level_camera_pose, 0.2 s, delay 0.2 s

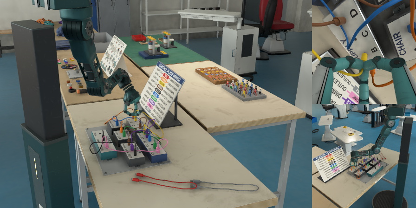R -117 840 1911, 13 99 7, -76 5 65, 0, tips 0 -9 138, 5 3 136, -9 5 138. Base. Camera 1744, 0 37 93, 100 0 0
R471710728513599507424505565000t500500500i500500500m500500500 B500500500

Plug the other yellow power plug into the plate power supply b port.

R471712727501600499424501565000t500515488i485492486m518490484
